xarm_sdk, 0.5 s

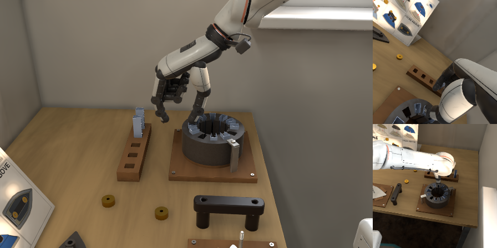R 500 -407 112, 3 0 -100, 99 -10 3, 24, tips 21 35 176, 21 100 178, 9 62 105, -14 58 94, -30 56 85. Base. Camera 551 370 518, -8 -87 -48, -100 8 1
arm.set_servo_cartesian([499.8, -407.0, 111.6, 178.1, -0.2, 84.1])
arm.set_gripper_position(150)
arm.move_thumb(21.1, 35.2, 176.2)
arm.move_index(21.2, 99.5, 177.5)
arm.move_middle(9.0, 61.7, 104.8)
arm.move_ring(-14.0, 57.5, 93.9)
arm.move_little(-30.2, 55.7, 84.7)
base.move(0.0, 0.0, 0.0)

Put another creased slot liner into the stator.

arm.set_servo_cartesian([522.0, -419.9, 127.8, 177.6, -0.1, 84.0])
arm.set_gripper_position(153)
arm.move_thumb(21.9, 34.3, 176.4)
arm.move_index(21.2, 98.5, 178.5)
arm.move_middle(8.9, 62.0, 104.5)
arm.move_ring(-14.0, 57.5, 94.0)
arm.move_little(-29.8, 55.8, 84.7)
base.move(0.1, 0.1, 0.0)
